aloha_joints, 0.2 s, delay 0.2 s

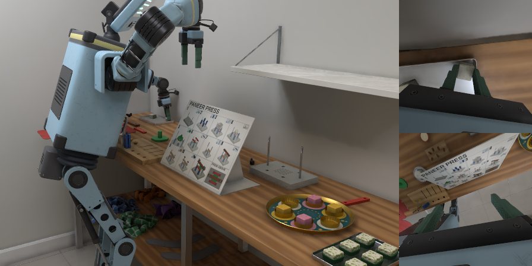R joints 16 121 40 121 -44 100 -133, 290 -320 441, 0 0 -100, 0 -100 0, 110. L joints 90 63 -89 67 90 -62 -6, 537 538 32, 18 -4 -98, -16 -99 1, 33. Torso joints 469. Base. Camera -397 -1814 603, 42 87 -25, 90 -43 2
[1.564, 1.107, -1.557, 1.173, 1.574, -1.078, -0.107, 0.30, 0.278, 2.117, 0.691, 2.115, -0.769, 1.738, -2.314, 1.00, 0.469, 0.000, 0.000, 0.000]

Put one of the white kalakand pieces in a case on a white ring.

[1.615, 1.129, -1.589, 1.211, 1.581, -1.102, -0.089, 0.29, 0.276, 2.115, 0.689, 2.116, -0.771, 1.737, -2.314, 1.00, 0.469, 0.000, 0.000, -0.001]
